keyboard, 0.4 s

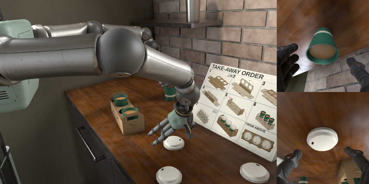R 111 487 767, -12 90 42, -96 0 -28, 84, tips 0 -52 145, 23 103 129, 0 50 147, -23 103 129. L 138 430 1275, 37 93 -8, 23 0 97, 97, tips 0 58 145, 23 -57 147, 0 -56 147, -23 -56 147. Base. Camera 1452, -3 36 93, 100 8 0

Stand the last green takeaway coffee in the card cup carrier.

L> d11 f28 s4 x23 thumb 0 -12 0 index 0 13 0 middle 0 12 0 ring 0 14 0
